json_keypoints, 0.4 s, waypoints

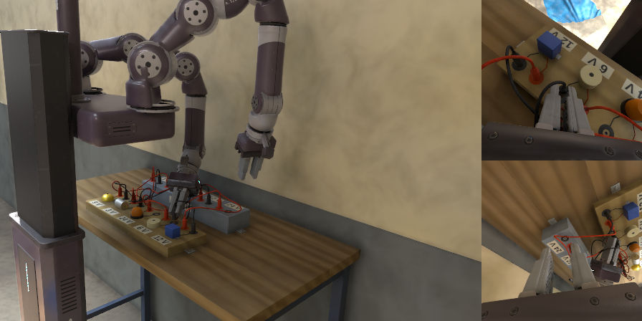R 287 -313 1037, 13 36 -93, -94 33 -1, 27. L 194 -106 886, -61 -36 -70, -51 86 -1, 11. Base. Camera -512 -1049 1348, 70 67 -25, 70 -71 5
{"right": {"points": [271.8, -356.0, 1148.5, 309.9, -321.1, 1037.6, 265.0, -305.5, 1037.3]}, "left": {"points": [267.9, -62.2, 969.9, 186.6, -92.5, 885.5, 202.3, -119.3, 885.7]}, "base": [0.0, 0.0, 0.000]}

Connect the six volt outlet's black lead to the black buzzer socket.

{"right": {"points": [272.1, -355.8, 1148.5, 310.1, -321.0, 1037.5, 265.3, -305.5, 1037.2]}, "left": {"points": [267.9, -62.0, 959.6, 189.3, -96.9, 875.3, 199.6, -114.3, 875.4]}, "base": [0.0, -0.1, 0.000]}
